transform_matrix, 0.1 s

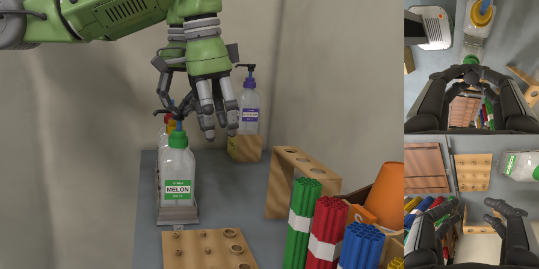R 459 -352 1026, 20 -5 -98, 23 97 0, 46, tips 18 -31 146, 18 31 146, -18 31 146, -18 -31 146. L 454 -162 1017, 1 0 -100, 100 -6 1, 0, tips 20 7 144, 18 -9 144, -18 -9 144, -18 9 145. Base. Camera 231 -826 1156, 38 89 -27, 92 -38 5
right matrix: -0.953 0.227 0.201 0.459 0.222 0.974 -0.046 -0.352 -0.206 0.001 -0.979 1.026; gripper: 0.046; thumb: 0.018 -0.031 0.146; index: 0.018 0.031 0.146; middle: -0.018 0.031 0.146; ring: -0.018 -0.031 0.146
left matrix: 0.061 0.998 0.008 0.454 0.998 -0.061 -0.004 -0.162 -0.003 0.008 -1.000 1.017; gripper: 0.000; thumb: 0.020 0.007 0.144; index: 0.018 -0.009 0.144; middle: -0.018 -0.009 0.144; ring: -0.018 0.009 0.145
base: 0.000 0.000 0.000

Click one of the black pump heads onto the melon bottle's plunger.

right matrix: -0.953 0.227 0.199 0.460 0.222 0.974 -0.046 -0.353 -0.204 0.001 -0.979 1.025; thumb: 0.019 -0.031 0.146
left matrix: 0.062 0.998 -0.003 0.452 0.998 -0.062 0.004 -0.160 0.004 -0.003 -1.000 1.001; thumb: 0.019 -0.003 0.139; index: 0.018 0.008 0.136; middle: -0.018 0.007 0.136; ring: -0.018 -0.009 0.136
